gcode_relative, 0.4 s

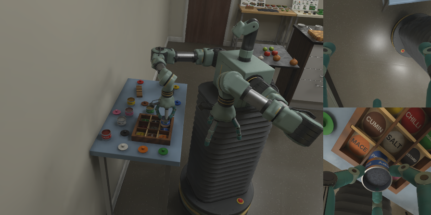R 439 4 106, 0 0 -100, -26 -97 0, 44, tips 0 -30 146, 26 15 146, -26 15 146. L 329 354 265, 0 0 -100, 0 -100 0, 142, tips 0 82 147, 71 -41 147, -71 -41 147. Base. Camera 795 1010 908, -26 -78 -57, -96 29 4

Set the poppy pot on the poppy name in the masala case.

T1 G91 G1 X-0.7 Y-0.9 Z-36.7 A0.0 B0.0 C0.0 S29.3
T1 M100 (index) 0.0 -1.0 0.0
T1 M100 (middle) -1.0 -0.4 0.1
T2 G91 G1 X-0.3 Y0.1 Z0.1
